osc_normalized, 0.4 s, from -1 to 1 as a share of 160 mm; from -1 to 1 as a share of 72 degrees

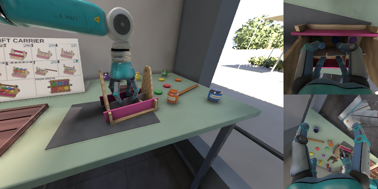R 364 -318 317, 0 0 -100, 0 100 0, 126, tips 0 -73 123, 72 0 123, 0 72 123, -72 0 123. L 481 9 31, 0 1 -100, 91 -41 -1, 42, tips 0 28 123, 28 0 123, 0 -28 123, -29 0 123. Base. Head -8 27. Camera 168 -13 199, 88 -12 -46, -14 -99 0

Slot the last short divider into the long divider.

[0.000, 0.000, 0.000, 0.000, 0.000, 0.000, -1.00, 0.000, 0.000, 0.000, 0.000, 0.000, 0.000, 0.000, 0.000, 0.000, 0.000, 0.000, 0.000, 0.000, 0.010, 0.250, 0.000, 0.000, 0.007, 0.38, 0.000, -0.016, 0.000, -0.019, 0.000, 0.000, 0.000, 0.014, 0.000, 0.014, 0.000, 0.000, 0.000, 0.000, 0.000, 0.000, 0.000]
